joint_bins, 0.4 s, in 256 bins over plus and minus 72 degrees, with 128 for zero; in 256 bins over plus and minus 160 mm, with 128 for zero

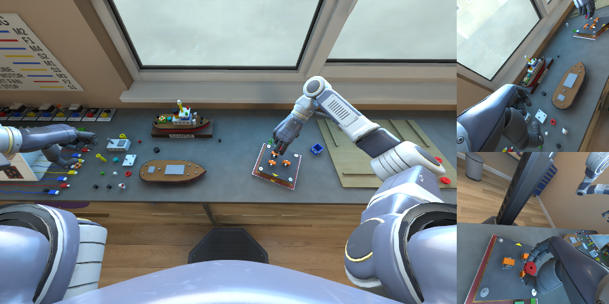R joints 43 70 -80 66 102 -105 -109, 455 -218 102, 0 0 -100, -71 70 0, 23, tips 14 26 124, 24 64 125, 6 64 125, -10 43 56, -22 42 51. L joints 102 64 -59 106 92 -94 -31, 344 420 233, 0 -1 -100, -88 48 0, 21, tips 17 -22 107, 17 -72 108, 6 -43 74, -10 -40 66, -21 -39 60. Torso joints 564. Base. Head 0 57. Camera 102 0 632, 54 0 -84, 0 -100 0

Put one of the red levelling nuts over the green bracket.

107 132 132 101 126 128 117 22 128 128 128 128 128 128 128 128 128 128 128 128 128 128 128 128 128 128 128 128 128 128 55 128 128 128 128 128 128 128 128 128 128 128 128 128 128 128 128 128 128 128 128 128
